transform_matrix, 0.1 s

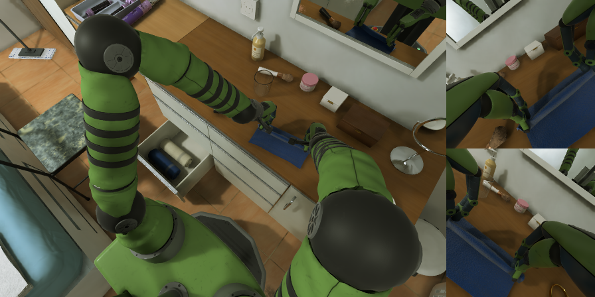R 632 -16 769, 7 3 -100, 94 34 7, 2, tips 14 28 147, 22 44 145, 5 45 144. L 601 157 769, 7 1 -100, -100 0 -7, 2, tips 14 -28 146, 24 -45 144, 5 -46 144. Camera 168 -55 1536, 30 31 -90, 67 -75 -4
right matrix: -0.342 0.937 0.066 0.632 0.940 0.342 0.025 -0.016 0.001 0.071 -0.997 0.769; gripper: 0.002; thumb: 0.014 0.028 0.147; index: 0.022 0.044 0.145; middle: 0.005 0.045 0.144
left matrix: 0.001 -0.998 0.069 0.601 -1.000 0.000 0.006 0.157 -0.006 -0.069 -0.998 0.769; gripper: 0.002; thumb: 0.014 -0.028 0.146; index: 0.024 -0.045 0.144; middle: 0.005 -0.046 0.144

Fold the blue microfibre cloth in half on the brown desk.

right matrix: -0.342 0.932 0.120 0.607 0.940 0.340 0.040 -0.022 -0.004 0.126 -0.992 0.743; gripper: 0.000; thumb: 0.016 0.048 0.145; index: 0.019 0.031 0.138; middle: 0.006 0.039 0.141
left matrix: -0.003 -0.992 0.127 0.576 -1.000 0.004 0.003 0.151 -0.004 -0.127 -0.992 0.743; gripper: 0.000; thumb: 0.016 -0.048 0.145; index: 0.020 -0.034 0.139; middle: 0.005 -0.039 0.140
